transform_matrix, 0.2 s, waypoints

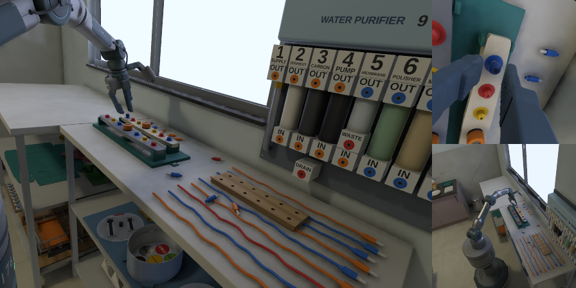R 503 615 930, 28 8 -96, 92 27 29, 27. Base. Camera 292 -493 1197, 50 80 -33, 87 -48 15
matrix: -0.284 0.918 0.278 0.503 0.959 0.272 0.083 0.615 0.000 0.290 -0.957 0.930; gripper: 0.027
base: 0.000 0.000 0.000

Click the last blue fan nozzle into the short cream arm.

matrix: -0.284 0.916 0.282 0.503 0.959 0.271 0.083 0.615 0.000 0.294 -0.956 0.930
